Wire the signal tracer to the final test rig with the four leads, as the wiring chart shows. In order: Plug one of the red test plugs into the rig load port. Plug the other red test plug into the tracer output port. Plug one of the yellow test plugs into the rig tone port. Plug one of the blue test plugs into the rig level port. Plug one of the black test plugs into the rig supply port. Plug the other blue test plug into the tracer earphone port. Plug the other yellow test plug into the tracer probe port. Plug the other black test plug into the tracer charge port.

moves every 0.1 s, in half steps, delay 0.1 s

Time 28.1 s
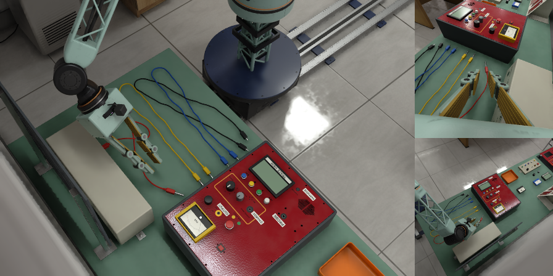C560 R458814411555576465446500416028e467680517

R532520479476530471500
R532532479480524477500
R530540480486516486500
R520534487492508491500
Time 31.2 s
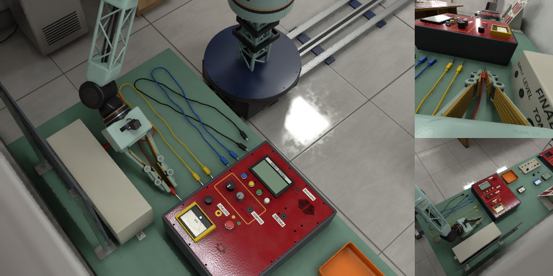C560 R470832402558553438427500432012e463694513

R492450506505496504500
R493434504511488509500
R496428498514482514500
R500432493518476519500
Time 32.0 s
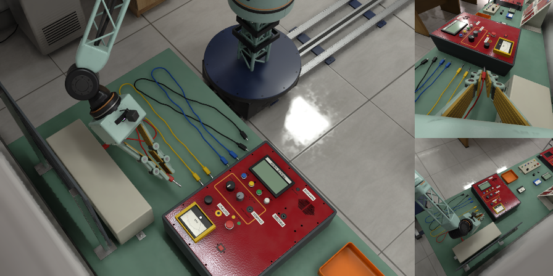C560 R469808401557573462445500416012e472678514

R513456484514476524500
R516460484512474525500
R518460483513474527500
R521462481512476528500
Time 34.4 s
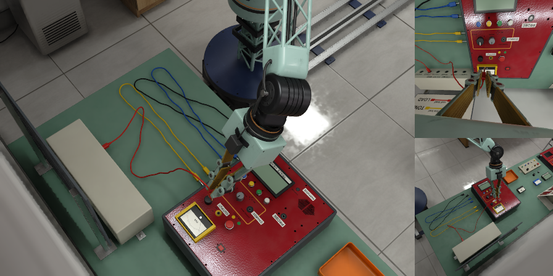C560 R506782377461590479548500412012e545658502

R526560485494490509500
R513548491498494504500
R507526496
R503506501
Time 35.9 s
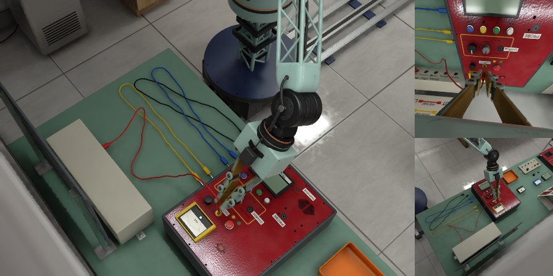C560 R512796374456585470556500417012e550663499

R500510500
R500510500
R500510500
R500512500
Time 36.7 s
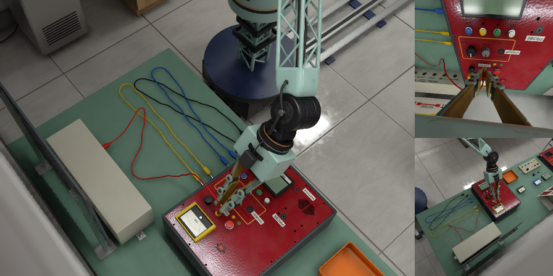C560 R512800374456585470556500417012e550665498

R500516500
R500514500
R499516498
R499520498
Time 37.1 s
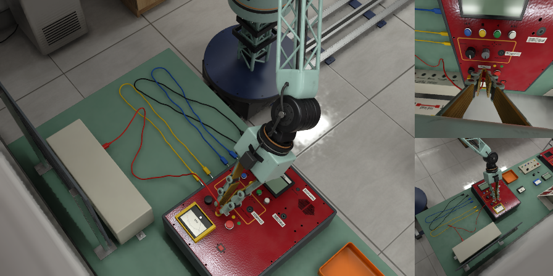C560 R512802374455584470556500417012e551666497

R499522498
R499524498
R500520500
R500520500
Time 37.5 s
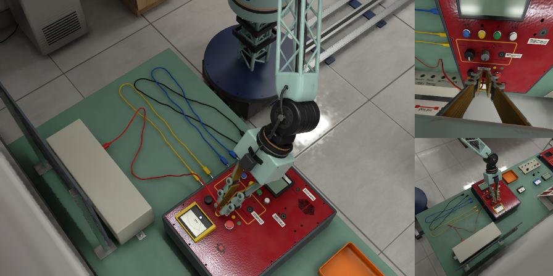C560 R512804374456585470556500417012e551667497

R499520498
R499520498
hold
hold
R500510500
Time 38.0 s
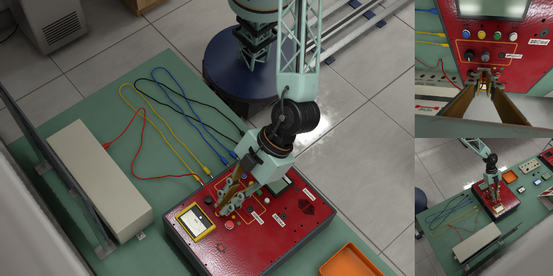C560 R512805374455584470556500417012e551667496

R500500500
R500498500
hold
hold
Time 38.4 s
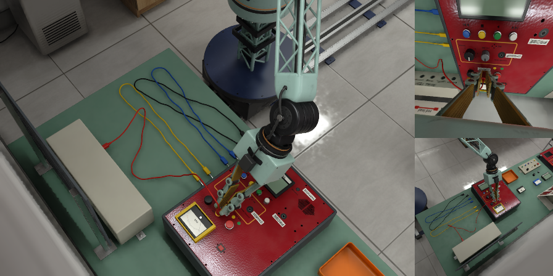C560 R512805374456585471556500417012e550667497

hold
R500498500500500500510
R500498500500500500509
hold
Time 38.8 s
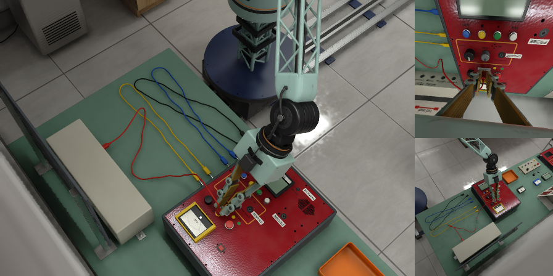C560 R512805374456585471556500417020e551667497

hold
hold
R503496501
R505486504500500500507
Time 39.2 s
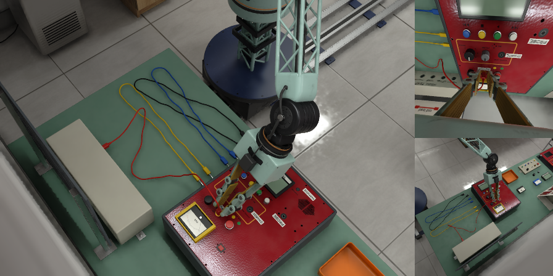C560 R512804374456585471556500417021e551667497

R511460512501500497500
R513436520504498495500
R505430533508494490500
R491442540513488484500
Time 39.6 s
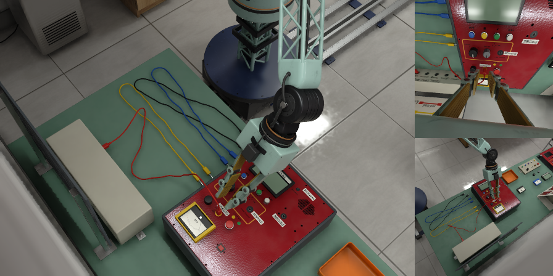C560 R514794377458586471557500418028e551661500

R474464544517480482500
R468484543517472482500
R471498539517468482500
R471502539517468482500
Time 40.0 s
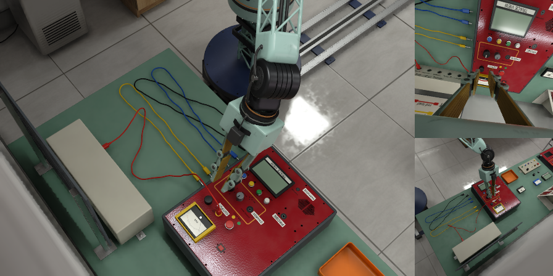C560 R509788386472592474570501429028e543649508

R473508535518466483500
R472514533519462485500
R472518533520458487500
R472520533519456489500
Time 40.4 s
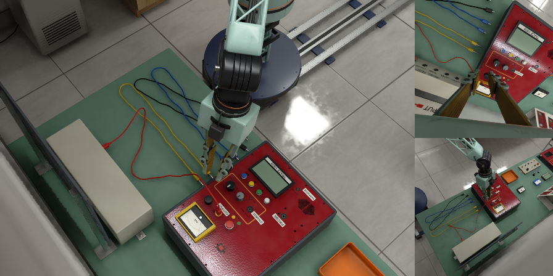C560 R504789394488597480587501450028e532647511

R475524531519456492500
R474526529519456492500
R476530528516454494500
R477534527513454498500
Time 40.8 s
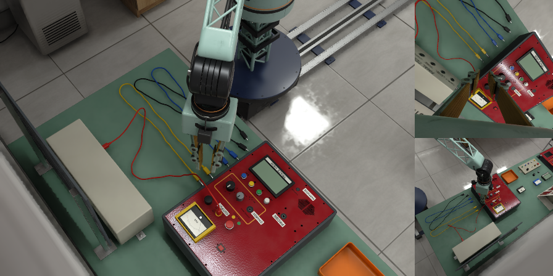C560 R499793400497599490597501478028e524652509

R482536527509454499500
R482540524507454500500
R481544525503454501500
R483548521500454500500
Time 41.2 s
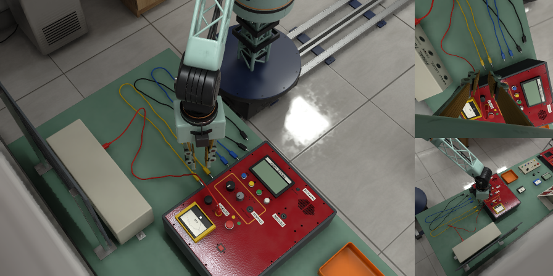C560 R494802406501600497598500518028e519657507

R483552518500452500500
R488560515500454500500
R492568513500462500500
R494564509500470500500
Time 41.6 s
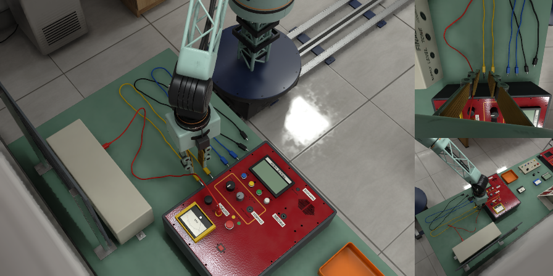C560 R491815410502600497586500551028e516661505

R495546503498484501500
R498522504498494501500
R499504503
R500502500
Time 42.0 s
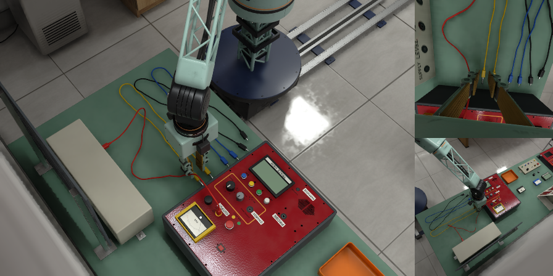C560 R491823411502600497580500560028e514666503

hold
hold
R500502500
R500508500
R500524500500498500500
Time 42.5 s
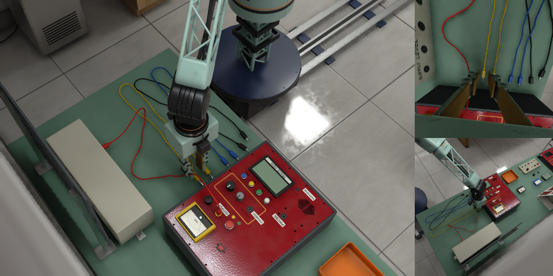C560 R491823411502600497580500560028e514666503

R500536500
R499538498500498500500
R499532498
R500520500
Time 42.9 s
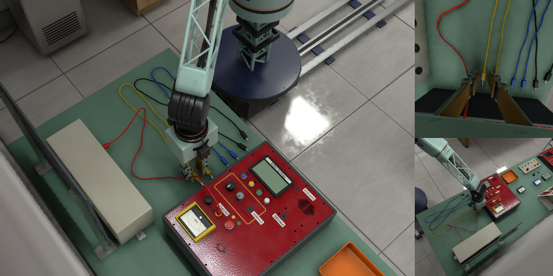C560 R490831411502600497579500561028e513670500

hold
hold
R500500500
hold
R500500500500500500472
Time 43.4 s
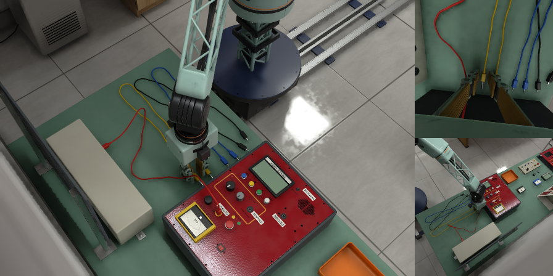C560 R491832411502600497579500561028e513671500

hold
hold
hold
hold
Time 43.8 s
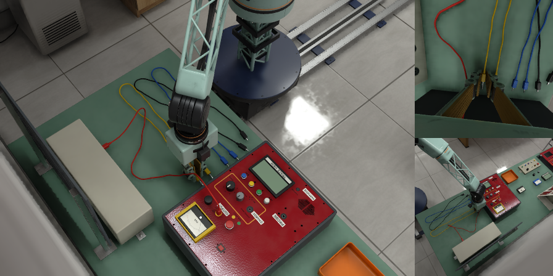C560 R491832411502600497579500561012e513671500

hold
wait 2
R498498501
R497490502
R494470506
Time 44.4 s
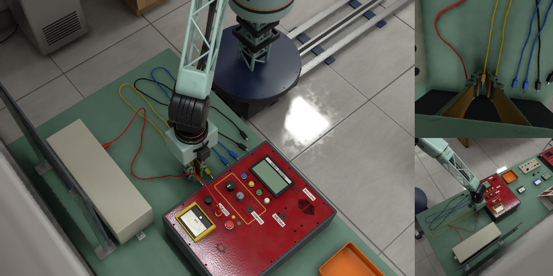C560 R490832411502600497579500561012e513671500

R491446511
R484424516
R478418517502504499500
R469430518503514501500
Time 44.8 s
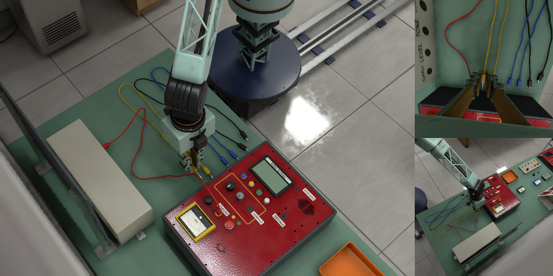C560 R488819414502600496579501561012e513663505

R461450514504522499500
R461472510503530498500
R462482508502534499500
R467490508501536502500
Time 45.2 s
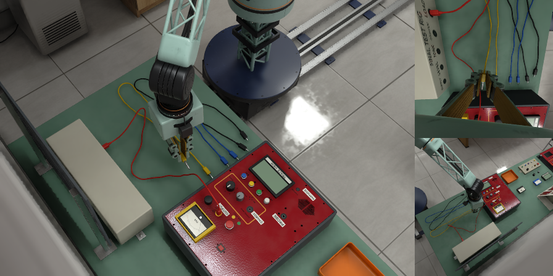C560 R480809417502600497589499545012e509656510

R470492506501536502500
R472494504501536502500
R472494504500536500500
R473496503498534501500
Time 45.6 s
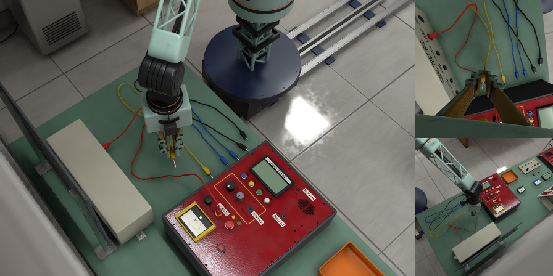C560 R473808418501600497598500519012e506656512

R473498503498534501500
R476500504501536502500
R475500502501536502500
R474502501501536502500
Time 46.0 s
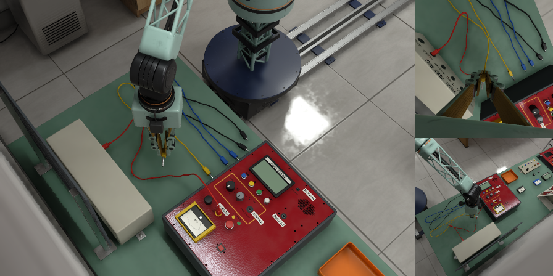C560 R468807419500600496600500492012e504656513

R472504502500536500500
R474506501498536501500
R474508498498536501500
R476508497498534501500
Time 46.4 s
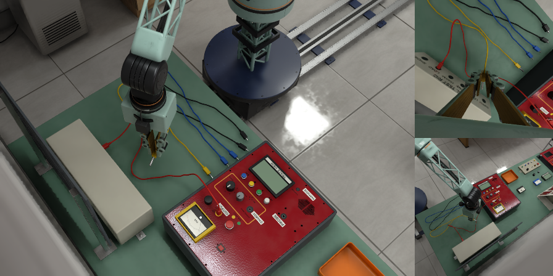C560 R462808419499600497594500465012e501658512

R474512498500534500500
R473516496500536500500
R471524496499536503500
R471530493499534503500
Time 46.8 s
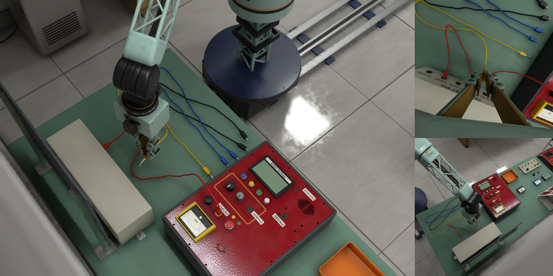C560 R456811418498600497581500441012e498661511

R473534492498532501500
R474546491498526501500
R477550491498518501500
R484538494498510501500
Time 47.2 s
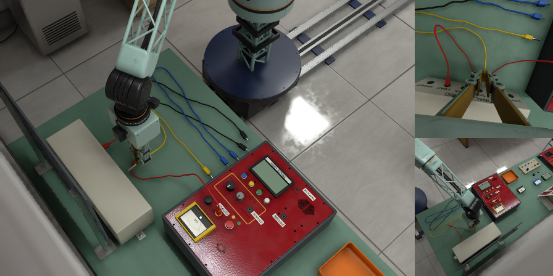C560 R450820416498600498566500424012e494669508

R492520496
hold
R500502500
hold
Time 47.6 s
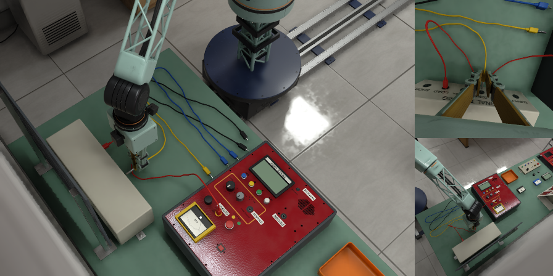C560 R449824416497600497563500423012e492673506

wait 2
R496502498
R492502496
R491502494
R491500494
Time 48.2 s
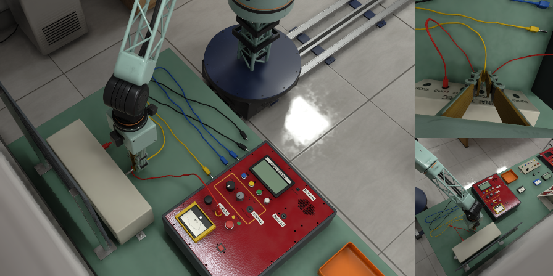C560 R448824415497600497563500423012e491674506

R490500492
R490500492
R493500493
R491500494
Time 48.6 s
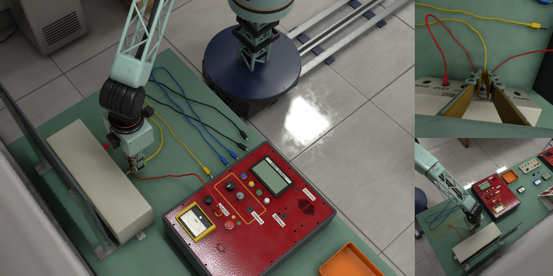C560 R446824414497600498563500423012e490676506

R491500494
R491500494
R490500492
R490500492
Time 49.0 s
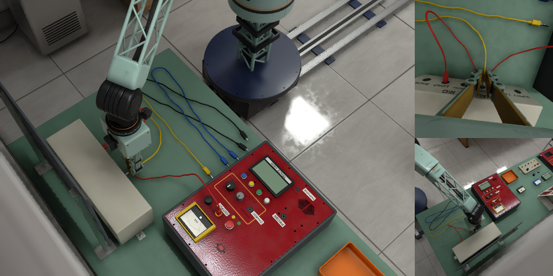C560 R444824412497600498564500423012e490678505

R489502491
R490500492
R489500491
R488502489
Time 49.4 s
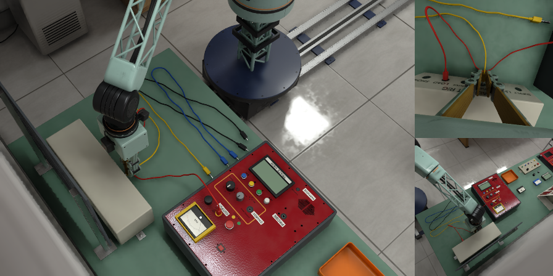C560 R443824411497600498563500423012e489679504

R485502488
R485502488
R486502490
R488502489
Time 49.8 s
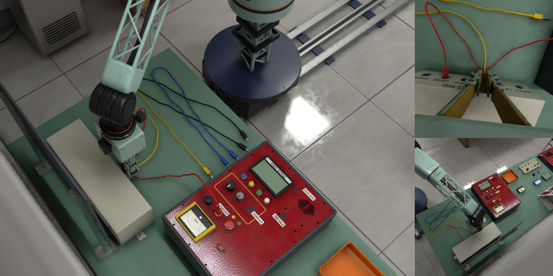C560 R441824410498600498564500423012e488682504

R490502492
hold
R490502492
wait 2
R496502498
R501500502
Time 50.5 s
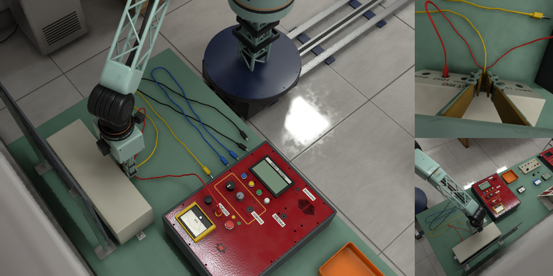C560 R441824409498600498563500423012e487683504

R501500502
hold
hold
R500500500500500500500
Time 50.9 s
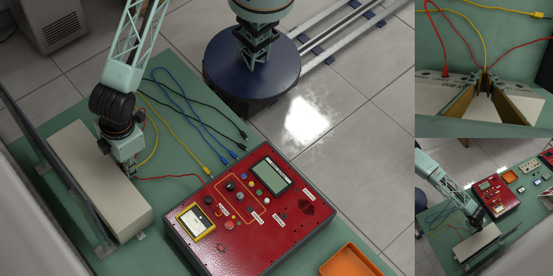C560 R441824409497600497564499423012e488681504

hold
hold
hold
R500500500500500500516
hold
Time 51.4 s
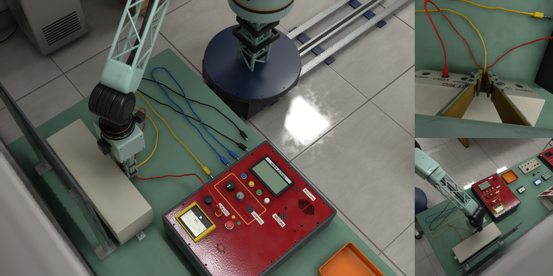C560 R441824409497600497564500423012e488681504

hold
hold
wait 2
R503498501
R504494502
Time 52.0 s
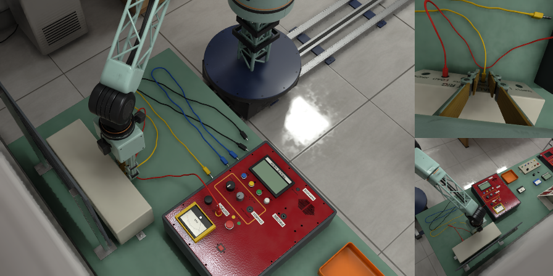C560 R441824409498600497564499423028e488681504

R512482507
R528462510501496502500
R548452514501486502500
R568462519502472499500
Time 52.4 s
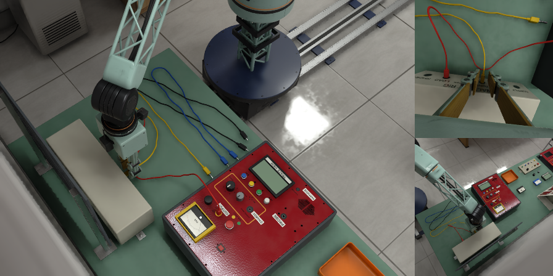C560 R444820410497600497565499424028e490676505

R577478521502460499500
R576486517502454499500
R570490515502454499500
R562494514503454498500
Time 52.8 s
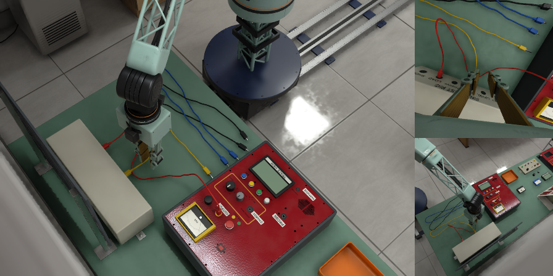C560 R459814414497600496583500444028e499664509

R559496513503452498500
R557498513503452498500
R557500513502452499500
R557500510502452499500
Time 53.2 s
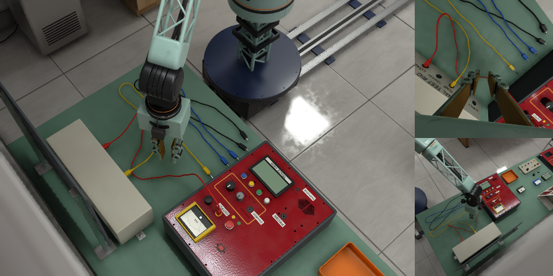C560 R473813417498600496597501477028e506658510

R557498513502452499500
R559500513501454497500
R559504513501454497500
R562506514502452499500
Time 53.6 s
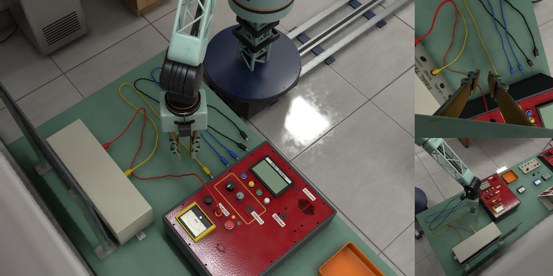C560 R485813420500600496599501513028e513654511

R568508515502454499500
R573514516502456499500
R576524517502460499500
R572538514502472499500
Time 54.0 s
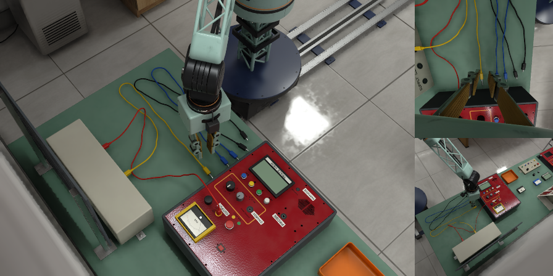C560 R500815423501600496588501547028e521651511

R557540513501484497500
R531528506501494497500
R511512502
hold
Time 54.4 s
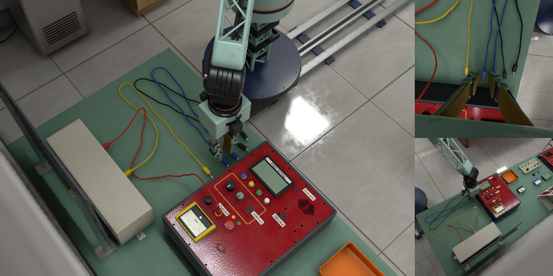C560 R512823425501600497580501560028e527653508

hold
hold
R500500500
R500502500500500500497
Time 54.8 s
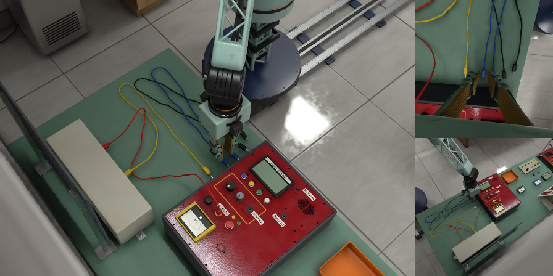C560 R512823425502600497580500559028e526653508

R500504500
R500512500
R499526498500498500500
R499538498
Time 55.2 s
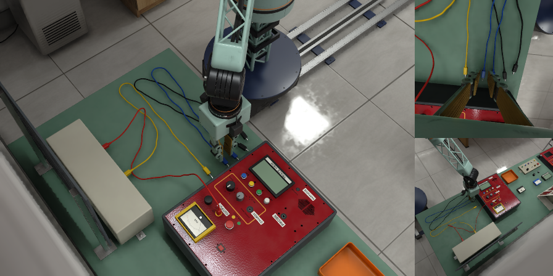C560 R512824425502600497580500559025e526654507

R499538498
R498528501
R500514500
R500506500
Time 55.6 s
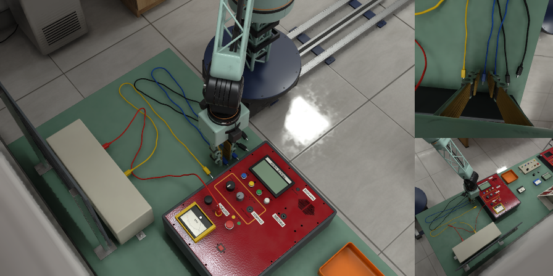C560 R512832425502600497580500560025e526659504

R500502500
R500502500500500500475
hold
R500500500
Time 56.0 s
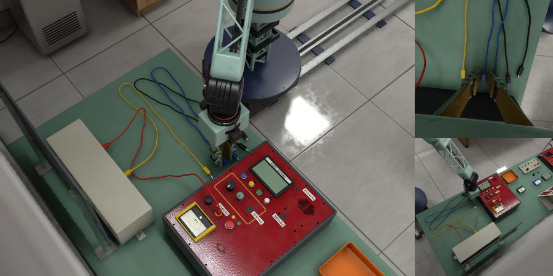C560 R512833425502600497580500560024e526659504

hold
hold
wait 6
R498500501
hold
